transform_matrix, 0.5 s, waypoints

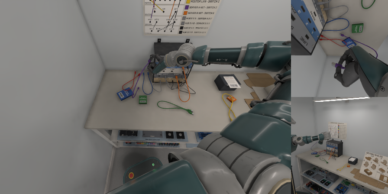R 582 -237 273, 91 41 -4, -13 19 -97, 0, tips 19 35 107, 19 55 108, 7 45 63, -10 43 56, -22 42 51. Base. Camera 120 -32 633, 53 -21 -82, -37 -93 0
matrix: 0.391 -0.133 0.911 0.582 -0.892 0.188 0.411 -0.237 -0.226 -0.973 -0.045 0.273; gripper: 0.000; thumb: 0.019 0.035 0.107; index: 0.019 0.055 0.108; middle: 0.007 0.045 0.063; ring: -0.010 0.043 0.056; little: -0.022 0.042 0.051
base: 0.000 0.000 0.000

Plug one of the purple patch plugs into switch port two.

matrix: 0.344 -0.307 0.887 0.528 -0.894 0.183 0.410 -0.286 -0.288 -0.934 -0.212 0.212; thumb: 0.019 0.053 0.096; index: 0.023 0.038 0.095; middle: 0.007 0.045 0.062; little: -0.021 0.042 0.051
